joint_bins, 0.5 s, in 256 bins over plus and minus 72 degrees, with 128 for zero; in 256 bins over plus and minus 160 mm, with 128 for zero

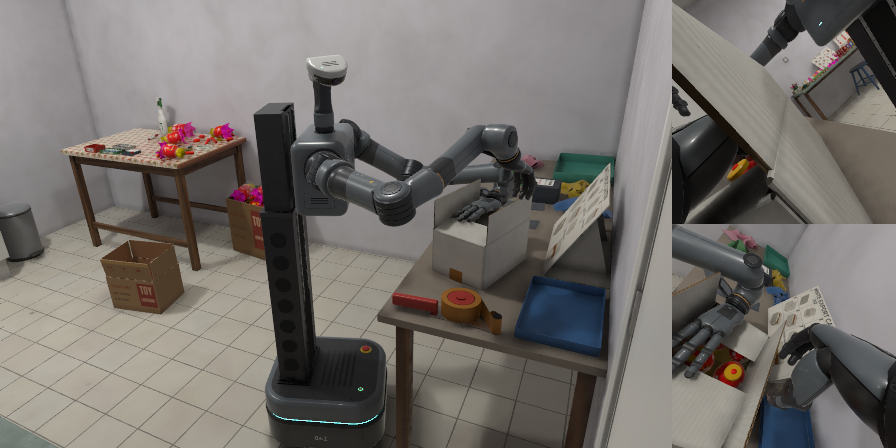R joints 64 64 -42 105 87 -71 7, 616 -146 279, -1 0 -100, 70 71 -1, 50, tips 16 13 123, 27 80 125, 6 80 124, -16 81 121. L joints 50 17 -24 63 108 -104 -82, 520 -15 103, -33 -43 -84, 52 66 -54, 50, tips 29 -83 95, 34 -145 94, 6 -153 101, -22 -147 94. Torso joints 584. Base. Camera 326 -1570 820, -15 90 -40, 99 14 -5

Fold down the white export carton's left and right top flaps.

133 121 125 115 126 128 124 134 129 128 128 128 128 128 128 128 128 128 128 128 129 128 128 127 128 128 127 150 126 128 128 128 125 125 128 128 128 128 131 132 129 128 128 128
